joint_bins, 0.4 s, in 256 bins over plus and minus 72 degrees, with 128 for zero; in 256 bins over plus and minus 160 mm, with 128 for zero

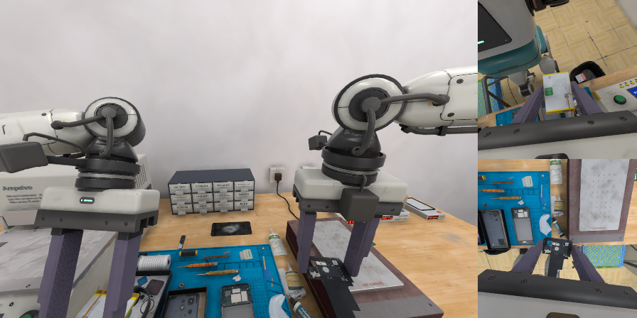R joints 147 39 -120 113 -48 85 69, 360 -169 205, 0 0 -100, -15 -99 0, 70. L joints 120 38 -97 104 -39 110 -117, 291 173 209, -47 7 -88, 15 99 0, 67. Torso joints 197. Base. Head -4 18. Camera 164 -6 460, 95 -6 -31, -6 -100 0

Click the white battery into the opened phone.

128 128 128 128 128 128 128 133 128 128 128 128 128 128 128 128 128 141 128 132 128 128
